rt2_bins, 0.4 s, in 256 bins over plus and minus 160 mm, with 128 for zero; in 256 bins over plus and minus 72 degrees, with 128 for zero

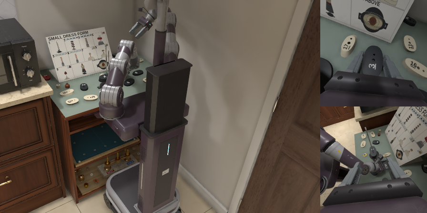R 479 -212 1121, 5 76 -65, 100 -8 -2, 74. L 565 -127 822, 75 17 -64, 22 -97 0, 57. Base. Camera -1082 803 1884, 63 -52 -58, -59 -80 7

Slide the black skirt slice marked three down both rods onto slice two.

0 128 128 128 128 128 128 54 130 128 153 128 127 125 128 128 128 128
